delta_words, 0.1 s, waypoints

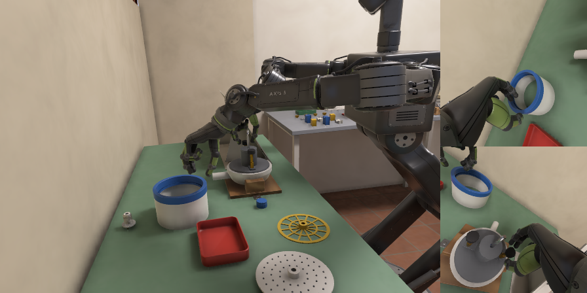R 69 307 1008, 0 100 -1, -100 0 4, 32, tips 15 23 124, 24 70 126, 6 70 125, -10 40 62, -21 39 58. L -76 304 744, -17 97 -19, 90 7 -43, 35, tips 15 -22 124, 24 -72 125, 6 -71 126, -10 -40 66, -22 -39 60. Base. Camera 457, -2 31 95, 100 7 0

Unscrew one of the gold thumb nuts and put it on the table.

R left 1 away 2 tipaway 1 cw 5 close 1t500500500i500500500m500500500r500500501l501500502 L right 1 tipaway 0t500499500i500500500m500500500r500500500l500500499 B500500500
